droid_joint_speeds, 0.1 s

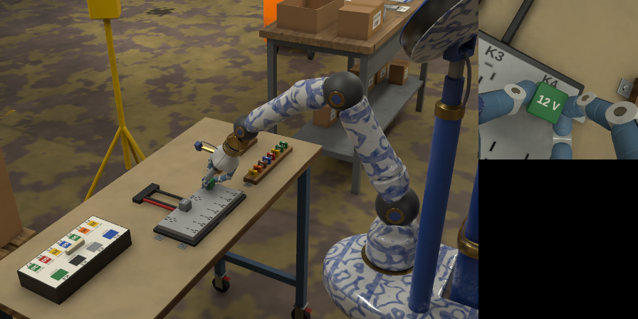R joints -12 22 -11 106 6 20 88, 630 19 55, 54 -1 -84, -1 -100 0, 16, tips 0 -30 145, 4 8 142, -5 8 142. Torso joints 422. Base. Camera -268 1287 1023, 46 -73 -50, -86 -51 -3

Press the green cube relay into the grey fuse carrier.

[0.04, 0.11, 0.04, 0.05, 0.04, -0.16, -0.04, 0.73, 0.000, 0.000, 0.000, 0.000, 0.000, 0.000, 0.000, 0.000, 0.000, 0.000, 0.000, 0.000, 0.00]
